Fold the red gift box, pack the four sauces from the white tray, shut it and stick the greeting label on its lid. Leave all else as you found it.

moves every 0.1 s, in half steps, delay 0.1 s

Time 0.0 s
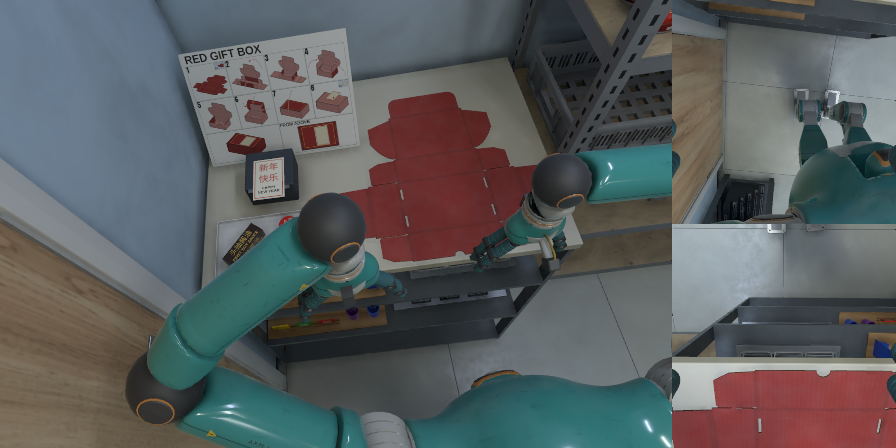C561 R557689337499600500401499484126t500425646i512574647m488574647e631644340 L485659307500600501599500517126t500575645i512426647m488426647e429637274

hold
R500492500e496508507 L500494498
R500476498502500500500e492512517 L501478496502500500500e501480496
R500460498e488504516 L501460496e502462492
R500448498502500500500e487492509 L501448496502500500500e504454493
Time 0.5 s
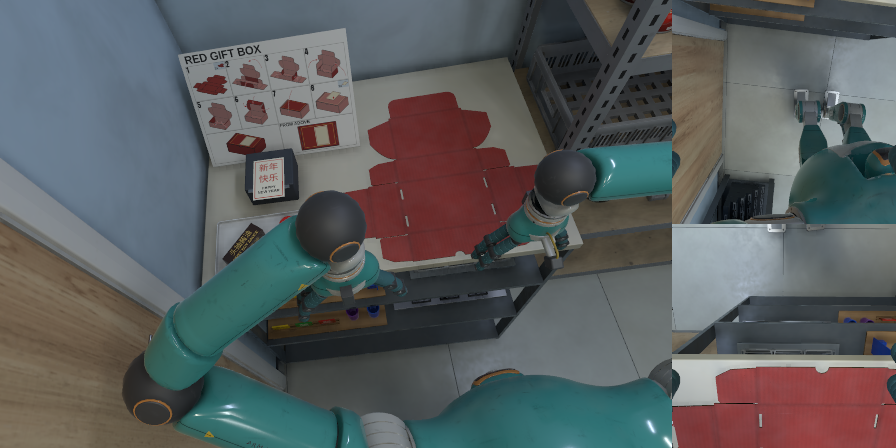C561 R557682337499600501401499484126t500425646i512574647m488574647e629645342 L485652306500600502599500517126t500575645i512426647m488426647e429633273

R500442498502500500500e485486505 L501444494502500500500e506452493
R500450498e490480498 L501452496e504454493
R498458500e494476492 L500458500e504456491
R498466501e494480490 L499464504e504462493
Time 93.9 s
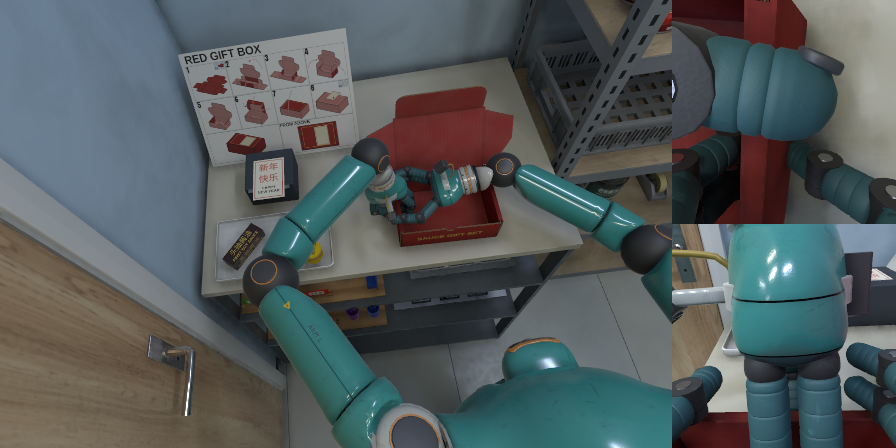C561 R505711381403524490489499599076t500452645i512546647m488546647e619699339 L505726381520598503403520489003t500509643i512489646m488488646e451668318

R502528500 L500514500
R501528502
R501526502
Lt500485493i500515493m500517492
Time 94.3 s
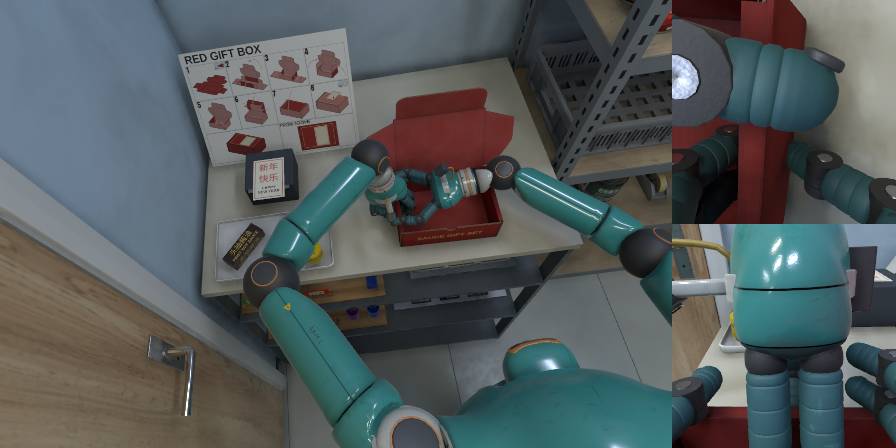C561 R505712381403523491489496599077t500452645i512546647m488546647e618700339 L505726381520598503403520489003t500508642i512488646m488488646e451668318

hold
hold
R501526502
R501530502
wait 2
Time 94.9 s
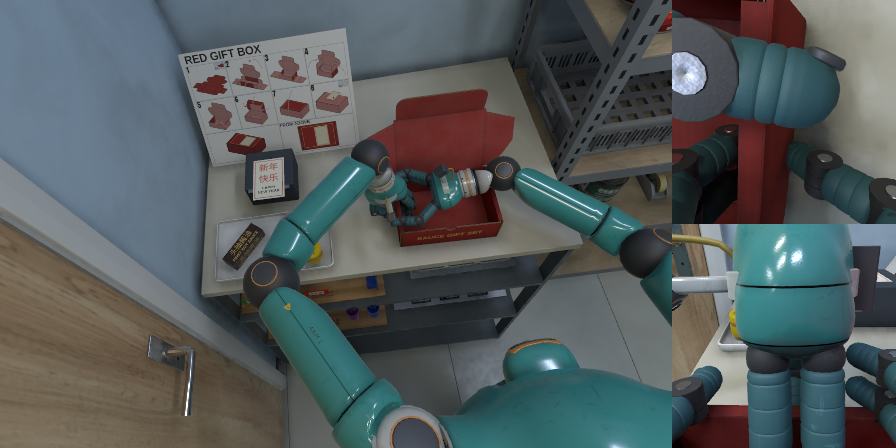C561 R505712381403523491489495599077t500452645i512546647m488547647e618700339 L505726381520598503403520489003t500508642i512488646m488488646e451668318

L500508502t500489495i500512495m500513494
R503526503 L499504504500500500500t500496499i500504499m500505499
R503508503 Lt500501500i500499500m500499500
R505486503m500499500 L499502504t500502500i500498500m500498500
R519474505 L500496502t500503500i500497500m500497500
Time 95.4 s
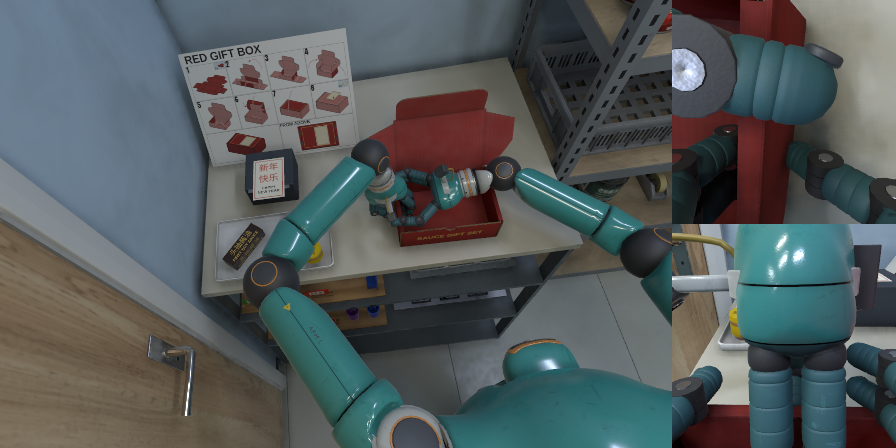C561 R505712381403524491489496599077t500452645i512546647m488547647e619699339 L505726381520598503403521489006t500509643i512487646m488486647e451668318

R544466506494500499500t500505500i500496500m500496500 L500480500500498502500t500504500i500497500m500496500
R583466507497500487500t500512500i500488500m500488500e574456509 L505446497498490510500t500509502i500494500m500494500e513460507
R615474509505498472500i500488500m500488500e594432510 L510418494494480515500t500509502e523444516
R621478509525486465500t500512500i500488500m500488500e583422507 L510420492488464507500t500507502e518452510
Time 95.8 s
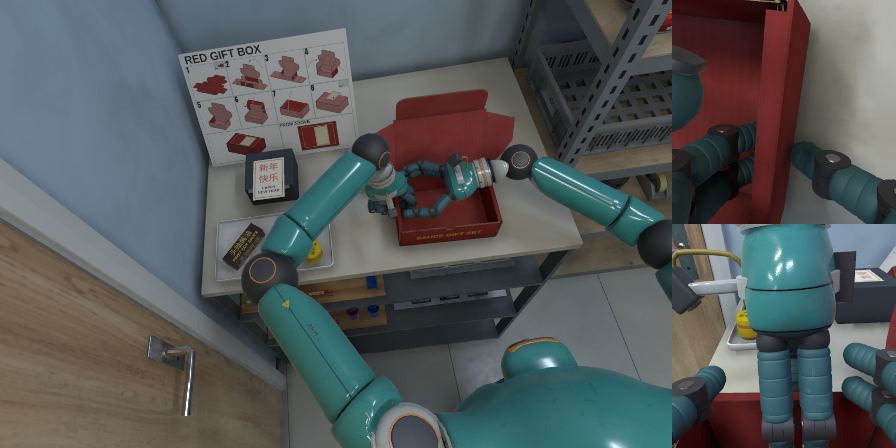C561 R522704383407534491489498599059t500462645i512537647m488537647e634690341 L505715381514599503403514481020t500518644i512481646m488480647e452661320

R612484506545474459500t500512500i500488500m500488500 L506440491481448491500t500504501i500498500
R592484502557464458500t500505500i500497500m500497500 L498462489479434474500
R579484496566456458500t500506499i500494499m500494499 L499478487478426462500
R573488495567452461500t500503500i500497500m500497500 L501492486475426457500
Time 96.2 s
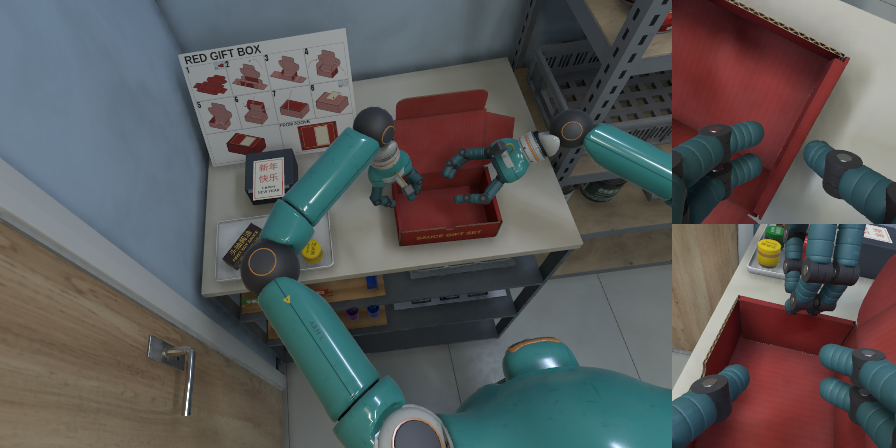C561 R542701383422561490466471589042t500471645i512529647m488529647e645674342 L506705379526597499421520442025t500521645i512479646m488479647e449659317

R575488497567450462500t500504500i500495500m500495500e530440493 L503496486472430452500e453524458
R568490498561444467500t500504500i500497500m500497500e522450493 L507500489468436445500e455530454
R558494497552434473500t500513496i500490497m500490497e511468496 L511502490465444440500t500501501
R551496502543426475500t500503499i500497499m500497499e500478500 L511508490462450435500
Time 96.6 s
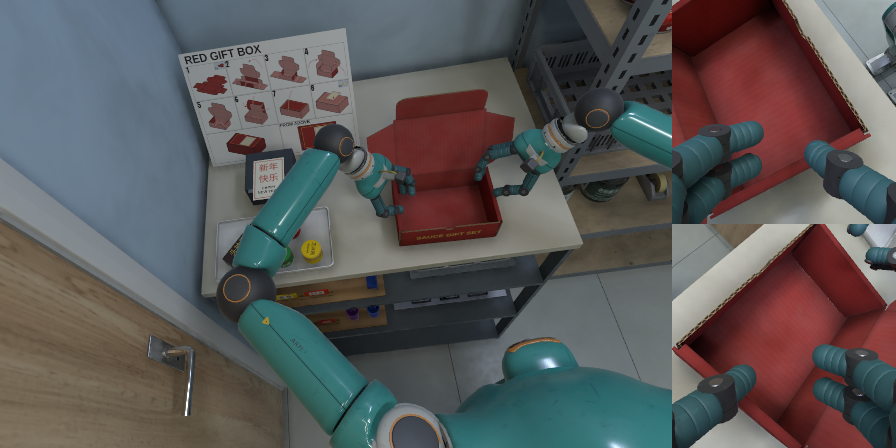C561 R558698382444583498426451546032t500475645i512525646m488525646e650663341 L509704376561579501470524408025t500521645i512479646m488479647e440665307

R547500503538422478500t500497501i500501501m500501501e493484502 L513516491463458430500
R545496502536420480500e494482501 L512522493471468423500
R543500500536420478500e498484500 L508536494479478425500
R543502500536420478500e502486499 L503540497489488452500e506590475
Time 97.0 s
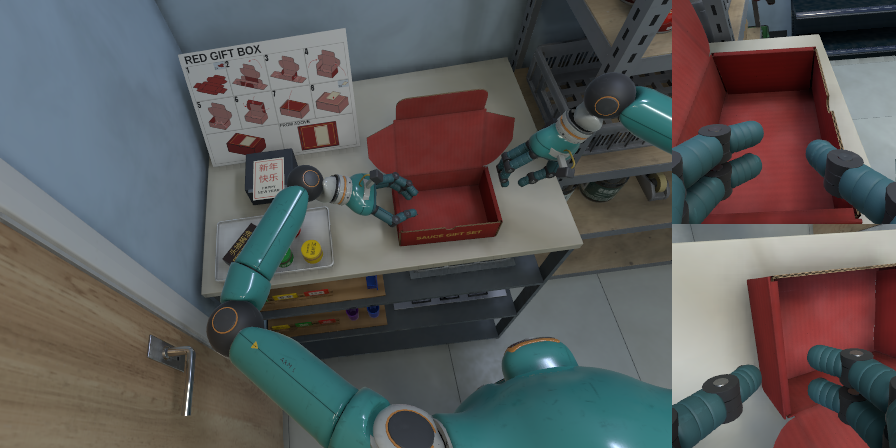C561 R571698382464593496410465473031t500475645i512524647m488524647e650659341 L512708374595531509509502400026t500522646i512479646m488479647e435684298

R545500501536420480500e509486496 L502536500498496483500e511558488
R545498501536420480500e514484491 L502530500e511536496
R542502498532426479500 L502532499e511528498
R525500500520454486500 L500536498e509526498
